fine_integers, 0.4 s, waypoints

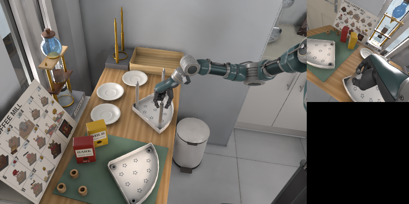R 557 -252 165, -1 25 -97, 100 0 -1, 12, tips 15 27 124, 15 65 126, 7 43 74, -10 40 65, -21 39 59. Base. Camera 603 607 993, 0 -73 -69, -100 -4 5
55668,-25214,16451,-20780,-20819,-2558,1177,1492,2748,12425,1537,6540,12557,669,4310,7353,-966,4020,6521,-2112,3867,5900,0,0,0

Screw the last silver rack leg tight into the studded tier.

56163,-25197,16739,-10726,-26875,-1478,1151,1479,2762,12424,1522,6530,12554,665,4326,7402,-972,4007,6527,-2082,3872,5916,-3,10,8
